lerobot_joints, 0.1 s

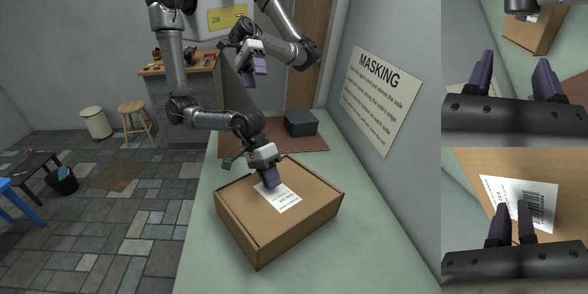R joints 12 12 -5 95 3 -69 107, 570 -302 129, 60 -11 -79, -78 14 -61, 12. L joints 48 -1 -79 118 2 -95 -10, 383 -168 340, 70 -41 -59, -65 -1 -76, 54. Torso joints 684. Base. Camera 814 -638 564, -65 47 -60, 64 76 -9
{"right_j1.pos": 11.6, "right_j2.pos": 12.3, "right_j3.pos": -5.2, "right_j4.pos": 94.8, "right_j5.pos": 2.9, "right_j6.pos": -68.7, "right_j7.pos": 107.2, "right_grip.pos": 13, "left_j1.pos": 47.6, "left_j2.pos": -0.8, "left_j3.pos": -79.4, "left_j4.pos": 117.9, "left_j5.pos": 2.1, "left_j6.pos": -94.5, "left_j7.pos": -9.9, "left_grip.pos": 57, "t1.pos": 684.3, "forward.pos": 0.0, "left.pos": 0.0, "turn_left.pos": 0.0}

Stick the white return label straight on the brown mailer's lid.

{"right_j1.pos": 14.4, "right_j2.pos": 11.9, "right_j3.pos": -5.2, "right_j4.pos": 90.0, "right_j5.pos": 3.0, "right_j6.pos": -66.6, "right_j7.pos": 106.5, "right_grip.pos": 13, "left_j1.pos": 47.5, "left_j2.pos": -0.8, "left_j3.pos": -79.4, "left_j4.pos": 118.0, "left_j5.pos": 2.1, "left_j6.pos": -94.6, "left_j7.pos": -9.9, "left_grip.pos": 57, "t1.pos": 684.3, "forward.pos": 0.0, "left.pos": -0.1, "turn_left.pos": 0.0}
